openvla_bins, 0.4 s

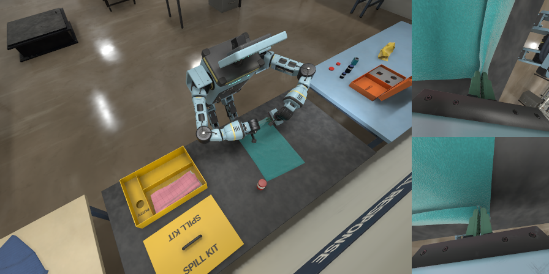R 260 -16 1331, -15 26 95, -81 52 -27, 4. L 471 -128 1389, -20 11 97, -47 -88 1, 4. Base. Camera 1973, -6 -53 -85

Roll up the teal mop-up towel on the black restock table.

137 145 128 144 117 133 11 137 145 128 157 112 136 12 128 128 128
